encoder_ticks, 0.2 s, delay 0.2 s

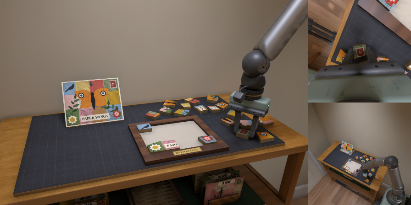R joints 19 21 11 125 -7 35 -39, 437 -70 34, 0 0 -100, 59 -81 0, 41. Torso joints 471. Base. Camera 942 545 449, -28 -87 -40, -95 30 1
2269,2287,2172,3470,1968,2443,1602,41,471,0,0,2048

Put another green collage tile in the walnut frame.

2268,2258,2162,3441,1990,2499,1643,37,471,0,0,2048
